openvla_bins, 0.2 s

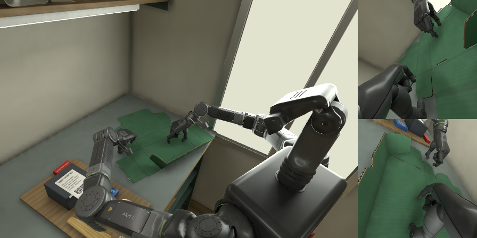R -12 118 1136, -17 80 58, -94 5 -34, 40, tips 12 11 119, 15 88 122, 7 44 74, -10 41 66, -22 39 60. L -249 135 1047, -17 61 78, -54 61 -59, 27, tips 16 -18 109, 16 -76 109, 6 -44 73, -10 -40 66, -21 -39 59. Base. Camera 1621, 14 -80 -58

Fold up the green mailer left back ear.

128 128 128 128 128 128 112 128 128 128 128 129 127 128 128 128 128 128 128 128 128 128 128 138 137 128 128 128 69 128 126 130 128 132 128 128 128 128 128 128 127 128 128 128 128 128 128
